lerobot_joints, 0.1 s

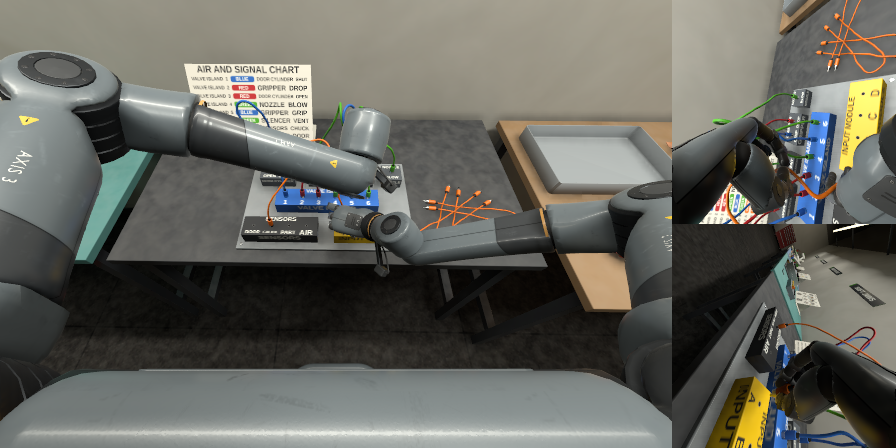R joints 59 54 -104 106 -31 -27 68, 510 -24 108, 57 -2 -82, 24 96 15, 3, tips 15 41 121, 25 62 125, 6 58 124, -16 81 121. L joints 88 35 -96 106 50 -74 60, 559 -22 242, 9 46 -88, -84 51 18, 0, tips 18 -38 108, 24 -52 109, 6 -45 63, -14 -43 56. Torso joints 773. Base. Head 0 57. Camera 120 -1 714, 54 0 -84, 0 -100 0
{"right_j1.pos": 58.9, "right_j2.pos": 54.4, "right_j3.pos": -104.3, "right_j4.pos": 105.7, "right_j5.pos": -30.9, "right_j6.pos": -27.2, "right_j7.pos": 68.0, "right_grip.pos": 3, "right_thumb_x.pos": 15.1, "right_thumb_y.pos": 40.8, "right_thumb_z.pos": 121.5, "right_index_x.pos": 24.9, "right_index_y.pos": 61.9, "right_index_z.pos": 124.7, "right_middle_x.pos": 5.6, "right_middle_y.pos": 58.1, "right_middle_z.pos": 124.4, "right_ring_x.pos": -15.7, "right_ring_y.pos": 81.2, "right_ring_z.pos": 120.8, "left_j1.pos": 88.4, "left_j2.pos": 35.2, "left_j3.pos": -96.5, "left_j4.pos": 106.4, "left_j5.pos": 49.6, "left_j6.pos": -73.8, "left_j7.pos": 59.7, "left_grip.pos": 0, "left_thumb_x.pos": 17.8, "left_thumb_y.pos": -37.7, "left_thumb_z.pos": 107.9, "left_index_x.pos": 24.4, "left_index_y.pos": -52.1, "left_index_z.pos": 109.0, "left_middle_x.pos": 5.6, "left_middle_y.pos": -45.0, "left_middle_z.pos": 63.0, "left_ring_x.pos": -13.5, "left_ring_y.pos": -42.6, "left_ring_z.pos": 56.2, "t1.pos": 773.2, "forward.pos": 0.0, "left.pos": 0.0, "turn_left.pos": 0.0, "pan.pos": 0.0, "tilt.pos": 57.3}

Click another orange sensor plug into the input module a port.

{"right_j1.pos": 65.3, "right_j2.pos": 51.1, "right_j3.pos": -112.2, "right_j4.pos": 111.2, "right_j5.pos": -20.4, "right_j6.pos": -39.1, "right_j7.pos": 62.0, "right_grip.pos": 0, "right_thumb_x.pos": 18.8, "right_thumb_y.pos": 60.4, "right_thumb_z.pos": 112.6, "right_index_x.pos": 23.8, "right_index_y.pos": 52.4, "right_index_z.pos": 121.6, "right_middle_x.pos": 5.6, "right_middle_y.pos": 45.2, "right_middle_z.pos": 117.7, "right_ring_x.pos": -16.1, "right_ring_y.pos": 81.0, "right_ring_z.pos": 120.5, "left_j1.pos": 88.5, "left_j2.pos": 36.1, "left_j3.pos": -96.4, "left_j4.pos": 108.5, "left_j5.pos": 49.5, "left_j6.pos": -74.8, "left_j7.pos": 60.5, "left_grip.pos": 1, "left_thumb_x.pos": 17.7, "left_thumb_y.pos": -44.3, "left_thumb_z.pos": 105.0, "left_index_x.pos": 23.6, "left_index_y.pos": -47.0, "left_index_z.pos": 105.8, "left_middle_x.pos": 5.6, "left_middle_y.pos": -45.1, "left_middle_z.pos": 62.9, "left_ring_x.pos": -13.4, "left_ring_y.pos": -42.6, "left_ring_z.pos": 56.2, "t1.pos": 772.4, "forward.pos": 0.0, "left.pos": 0.0, "turn_left.pos": 0.0, "pan.pos": 0.0, "tilt.pos": 57.2}
